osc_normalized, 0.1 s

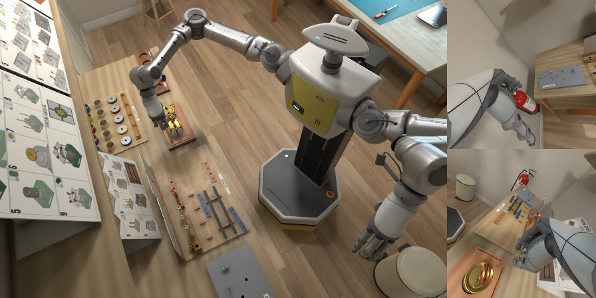R 581 -431 1033, 1 -1 -100, 32 95 -1, 16, tips 16 34 135, 26 66 135, 7 67 135, -11 43 71. L 425 439 1286, 0 0 -100, -97 -26 0, 104, tips 9 10 133, 25 -112 135, 6 -113 136, -11 -113 131. Base. Camera 795 396 2061, -27 -44 -85, -77 63 -8

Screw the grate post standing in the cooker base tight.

[0.004, 0.003, -0.002, 0.007, -0.004, 0.066, 0.68, 0.000, 0.000, 0.000, 0.000, 0.000, 0.000, 0.000, 0.000, 0.000, 0.000, 0.000, 0.000, 0.004, -0.001, -0.001, 0.000, 0.000, 0.000, -1.00, 0.000, 0.000, 0.000, 0.000, 0.000, 0.000, 0.000, 0.000, 0.000, 0.000, 0.000, 0.000, 0.000, 0.000, 0.000]
